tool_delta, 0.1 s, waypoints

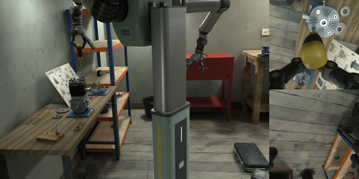R 419 395 1840, -23 96 13, -96 -21 -17, 117, tips 0 -68 145, 23 67 147, 0 67 147, -23 67 147. L -365 160 1627, -1 100 1, -100 -1 -5, 0, tips 0 8 140, 23 -89 139, 0 -5 142, -23 -89 139. Base. Camera 596, -1 27 96, 100 5 0

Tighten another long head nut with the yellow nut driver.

R502500499500500500501t500499500i500499500m500500500r500499500 L508500498501501579500t500490496i500508504m500520490r500509505 B500501501
